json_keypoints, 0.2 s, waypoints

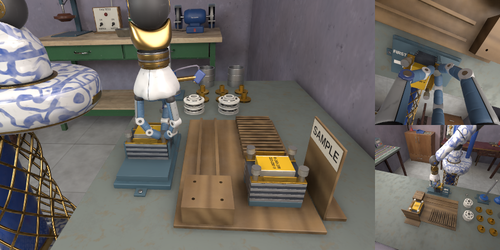R 437 -116 91, 1 2 -100, -17 -99 -2, 10, tips 0 -15 146, 13 2 145, -8 7 145. Base. Camera 541 -579 355, -9 88 -47, 100 8 -3
{"arm": {"points": [435.7, -119.0, 211.1, 439.1, -101.8, 91.4, 434.1, -131.2, 90.8], "thumb": [0.0, -14.6, 146.0], "index": [13.5, 1.8, 145.1], "middle": [-7.8, 7.0, 144.8]}, "base": [0.0, 0.0, 0.000]}

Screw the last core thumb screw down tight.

{"arm": {"points": [436.6, -121.7, 211.8, 439.6, -110.3, 91.9, 434.2, -129.5, 91.7], "thumb": [0.0, 5.1, 134.9], "index": [-13.5, -3.1, 129.2], "middle": [7.3, -9.9, 131.8]}, "base": [-0.1, -0.1, 0.000]}
